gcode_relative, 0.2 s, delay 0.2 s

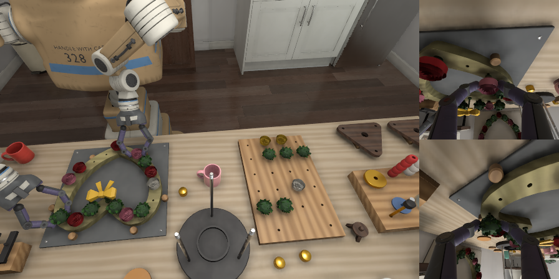R 588 -77 60, 33 46 -83, -81 59 0, 30, tips 0 -23 145, 0 24 146. L 394 119 59, 56 -1 -83, 2 100 0, 30, tips 0 22 145, 0 -24 146. Base. Camera 833 322 655, -61 6 -79, 11 99 -1

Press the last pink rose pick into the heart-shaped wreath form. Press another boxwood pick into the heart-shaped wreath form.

T1 G91 G1 X-1.1 Y-0.2 Z-6.3 A0.0 B0.0 C0.0 S14.8
T2 G91 G1 X-0.6 Y-0.3 Z-6.6 A0.0 B0.0 C0.0 S14.4
